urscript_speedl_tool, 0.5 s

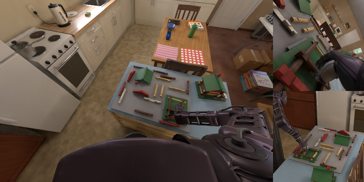R 320 717 231, 25 97 0, 29 -7 96, 13, tips 13 26 104, 20 52 105, 6 52 105, -9 35 48, -18 35 43. Base. Head -2 60. Camera 1586, 0 86 50, 100 0 0

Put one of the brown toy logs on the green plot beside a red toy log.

speedl(in_tool([-0.001, -0.001, -0.003, -0.04, 0.00, 0.01]), a=5)
rq_move(253)
set_thumb([0.000, 0.000, 0.000])
set_index([0.000, 0.000, 0.000])
set_middle([0.000, 0.000, 0.000])
set_ring([0.000, 0.000, 0.000])
set_little([0.000, 0.000, 0.000])
set_base([0.000, 0.000, 0.000])
set_head([0.00, 0.00])
